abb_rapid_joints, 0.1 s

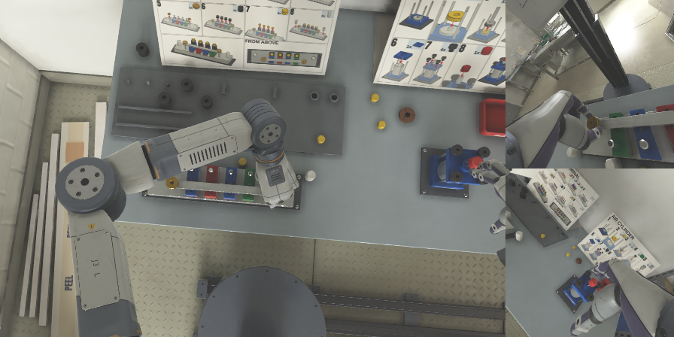R joints 87 95 -89 126 79 -53 17, 439 -373 233, 0 0 -100, 95 30 0, 96, tips 15 -12 123, 21 106 124, 4 106 125, -13 107 122, -28 104 102. L joints 74 25 -92 86 113 -84 -98, 434 46 98, 0 0 -100, 91 41 0, 9, tips 23 -31 124, 15 -65 125, 7 -45 63, -10 -43 56, -22 -41 51. Torso joints 736. Camera 325 86 1078, 16 0 -99, 9 -100 1
T_ROB_R: MoveAbsJ [87.0,95.2,-88.7,126.0,79.2,-52.7,16.7], vmax, fine, tool0;
T_ROB_R: g_MoveTo 96.0;
T_ROB_R: Set_thumb [15.0,-12.1,123.1];
T_ROB_R: Set_index [21.1,105.7,124.2];
T_ROB_R: Set_middle [4.0,106.4,125.3];
T_ROB_R: Set_ring [-12.5,106.8,121.6];
T_ROB_R: Set_little [-28.1,104.4,102.2];
T_ROB_L: MoveAbsJ [74.1,24.5,-91.6,86.3,113.0,-84.2,-97.8], vmax, fine, tool0;
T_ROB_L: g_MoveTo 9.5;
T_ROB_L: Set_thumb [22.5,-30.5,123.8];
T_ROB_L: Set_index [14.9,-65.4,125.2];
T_ROB_L: Set_middle [6.6,-44.6,62.9];
T_ROB_L: Set_ring [-10.0,-43.4,55.6];
T_ROB_L: Set_little [-21.9,-41.5,50.7];
Set_torso [735.7];

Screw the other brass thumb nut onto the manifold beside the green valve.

T_ROB_R: Set_thumb [14.9,-12.0,123.1];
T_ROB_R: Set_index [21.1,105.6,124.3];
T_ROB_R: Set_middle [3.9,106.3,125.3];
T_ROB_R: Set_ring [-12.6,106.7,121.6];
T_ROB_R: Set_little [-28.1,104.3,102.2];
T_ROB_L: MoveAbsJ [74.2,24.4,-91.7,86.3,113.0,-84.5,-98.0], vmax, fine, tool0;
T_ROB_L: g_MoveTo 10.9;
T_ROB_L: Set_thumb [22.5,-28.5,123.8];
T_ROB_L: Set_index [14.9,-67.4,125.2];
T_ROB_L: Set_middle [6.6,-44.1,63.6];
T_ROB_L: Set_ring [-10.1,-43.6,55.4];
T_ROB_L: Set_little [-21.4,-41.1,51.0];
